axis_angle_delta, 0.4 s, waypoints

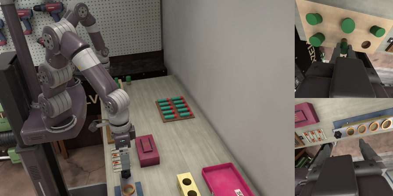R 305 -450 224, 0 0 -100, 0 -100 0, 94. L 266 336 112, 0 0 -100, 1 -100 0, 23. Base. Camera 302 -1105 843, 13 85 -52, 98 -18 -6

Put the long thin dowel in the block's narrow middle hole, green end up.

right position: 0.0 0.0 0.0
left position: 0.0 0.0 -2.5; rotation: 0.27 0.95 -0.15 0.1; gripper: 0.0
base: 0.0 0.0 0.0
